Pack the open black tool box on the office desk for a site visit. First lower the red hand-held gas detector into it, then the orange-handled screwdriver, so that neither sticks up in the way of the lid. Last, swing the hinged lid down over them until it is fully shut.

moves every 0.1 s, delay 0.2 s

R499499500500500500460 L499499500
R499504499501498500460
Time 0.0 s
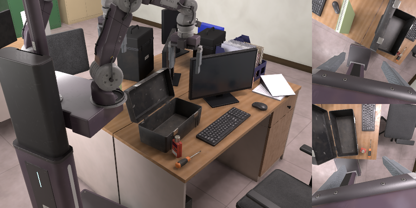C532 R532655565500600500588500453110e477572536 L451648607500600500588500453110e394572579

R500512497503496500460
R500523493506492500460
R501534490510488500482
R502540489511486500500
R502541488511485500500
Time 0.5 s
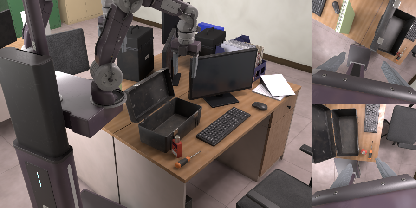C532 R532663563499600506592503461070e478572535 L451648607500600500588500453110e394572580

R501540489511486499500
R501538490510486499500
R500537490510486499500 L498500500
R500537491510487499500
R500538491510487499500
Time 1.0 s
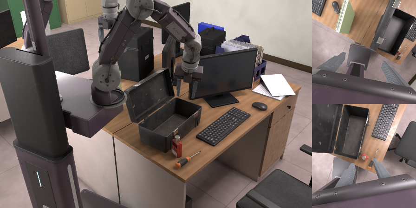C532 R534685557494597526599509488053e488576532 L451648607500600500588500453110e394572580

R500540491510486499500
R500542491511485499500
R499544492511484499500
R498545492511484499500
R498545494512484499500
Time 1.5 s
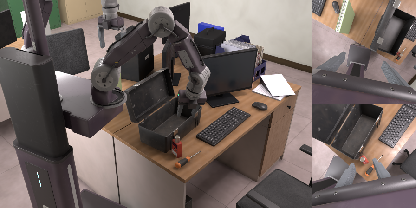C532 R534707553485590542598509515053e507590525 L451648607500600500588500453110e394572579

R496544497512484499500
R494544500511485499500
R493537502509487499500
R494526504507491499500
R495514504504495499500
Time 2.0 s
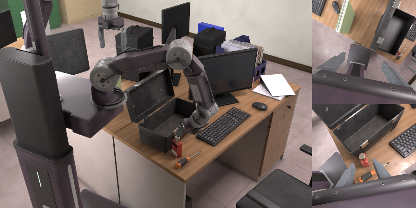C532 R532731551471579554590503544053e523617518 L451648607500600500588500453110e394572579

R497505502
hold
hold
hold
hold
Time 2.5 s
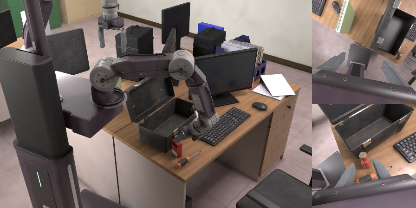C532 R531736552468576556587500550053e525627517 L451648607500600500588500453110e394572579

hold
R498498500
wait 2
R499500501
R497505504500501500500
R494512509500502500500
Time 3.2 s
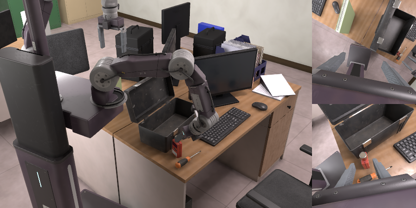C532 R531736552468577556587500550053e525626517 L451648607500600500588500453110e394572579

R490520514500503500500
R489525518500503500500
R489524517
R491519514
R494512509
